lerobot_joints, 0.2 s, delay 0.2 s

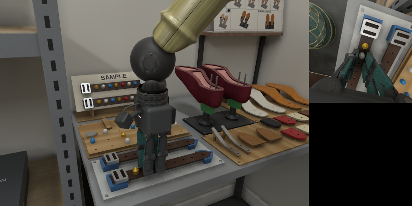R joints 134 2 31 108 -40 -38 147, 669 28 26, 0 0 -100, 100 -4 0, 21. Torso joints 525. Camera 291 218 325, 83 -43 -35, -45 -89 2
{"j1.pos": 133.7, "j2.pos": 2.0, "j3.pos": 31.5, "j4.pos": 107.7, "j5.pos": -40.0, "j6.pos": -38.2, "j7.pos": 147.3, "grip.pos": 19, "t1.pos": 524.6}

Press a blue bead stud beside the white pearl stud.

{"j1.pos": 134.3, "j2.pos": 2.4, "j3.pos": 32.2, "j4.pos": 106.4, "j5.pos": -38.8, "j6.pos": -40.2, "j7.pos": 146.2, "grip.pos": 19, "t1.pos": 524.5}
